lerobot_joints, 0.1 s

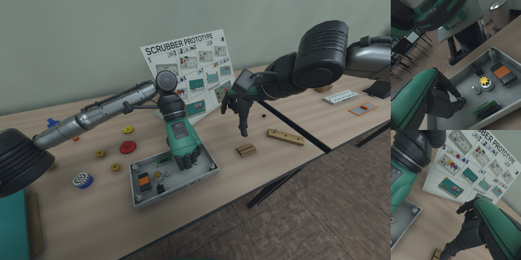R joints 134 58 -102 125 77 -63 49, 525 -109 120, 0 0 -100, 92 40 0, 61, tips 15 -6 124, 15 97 126, 6 43 74, -10 40 66, -21 39 60. L joints 91 29 -70 94 115 -102 -87, 435 40 29, -6 -2 -100, 92 40 -7, 0, tips 15 -36 124, 16 -55 126, 7 -43 71, -10 -40 63, -22 -40 57. Torso joints 92. Base. Head 0 26. Camera 243 0 371, 69 0 -72, 0 -100 0
{"right_j1.pos": 133.5, "right_j2.pos": 58.0, "right_j3.pos": -101.7, "right_j4.pos": 125.4, "right_j5.pos": 77.4, "right_j6.pos": -63.1, "right_j7.pos": 49.1, "right_grip.pos": 64, "right_thumb_x.pos": 14.9, "right_thumb_y.pos": -5.8, "right_thumb_z.pos": 124.0, "right_index_x.pos": 15.3, "right_index_y.pos": 97.3, "right_index_z.pos": 125.5, "right_middle_x.pos": 5.7, "right_middle_y.pos": 43.4, "right_middle_z.pos": 74.3, "right_ring_x.pos": -9.7, "right_ring_y.pos": 40.1, "right_ring_z.pos": 65.6, "right_little_x.pos": -21.3, "right_little_y.pos": 39.2, "right_little_z.pos": 59.7, "left_j1.pos": 90.9, "left_j2.pos": 29.5, "left_j3.pos": -70.3, "left_j4.pos": 94.5, "left_j5.pos": 115.3, "left_j6.pos": -102.2, "left_j7.pos": -87.4, "left_grip.pos": 0, "left_thumb_x.pos": 14.7, "left_thumb_y.pos": -36.3, "left_thumb_z.pos": 124.4, "left_index_x.pos": 16.1, "left_index_y.pos": -55.1, "left_index_z.pos": 125.5, "left_middle_x.pos": 6.7, "left_middle_y.pos": -43.2, "left_middle_z.pos": 70.7, "left_ring_x.pos": -9.8, "left_ring_y.pos": -40.2, "left_ring_z.pos": 62.8, "left_little_x.pos": -21.5, "left_little_y.pos": -40.1, "left_little_z.pos": 56.7, "t1.pos": 91.5, "forward.pos": 0.0, "left.pos": 0.0, "turn_left.pos": 0.0, "pan.pos": 0.0, "tilt.pos": 25.6}

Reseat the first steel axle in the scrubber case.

{"right_j1.pos": 129.3, "right_j2.pos": 66.0, "right_j3.pos": -100.3, "right_j4.pos": 120.5, "right_j5.pos": 90.5, "right_j6.pos": -55.4, "right_j7.pos": 16.1, "right_grip.pos": 49, "right_thumb_x.pos": 15.0, "right_thumb_y.pos": 3.2, "right_thumb_z.pos": 124.7, "right_index_x.pos": 15.3, "right_index_y.pos": 85.3, "right_index_z.pos": 125.5, "right_middle_x.pos": 5.7, "right_middle_y.pos": 43.4, "right_middle_z.pos": 74.4, "right_ring_x.pos": -9.7, "right_ring_y.pos": 40.2, "right_ring_z.pos": 65.7, "right_little_x.pos": -20.6, "right_little_y.pos": 39.3, "right_little_z.pos": 59.9, "left_j1.pos": 91.9, "left_j2.pos": 29.3, "left_j3.pos": -69.4, "left_j4.pos": 94.6, "left_j5.pos": 116.5, "left_j6.pos": -103.2, "left_j7.pos": -86.3, "left_grip.pos": 0, "left_thumb_x.pos": 14.8, "left_thumb_y.pos": -34.9, "left_thumb_z.pos": 124.4, "left_index_x.pos": 16.1, "left_index_y.pos": -57.1, "left_index_z.pos": 125.5, "left_middle_x.pos": 6.7, "left_middle_y.pos": -43.2, "left_middle_z.pos": 71.2, "left_ring_x.pos": -9.8, "left_ring_y.pos": -40.3, "left_ring_z.pos": 63.3, "left_little_x.pos": -21.3, "left_little_y.pos": -39.6, "left_little_z.pos": 57.1, "t1.pos": 91.5, "forward.pos": -0.1, "left.pos": -0.2, "turn_left.pos": 0.0, "pan.pos": 0.0, "tilt.pos": 25.7}
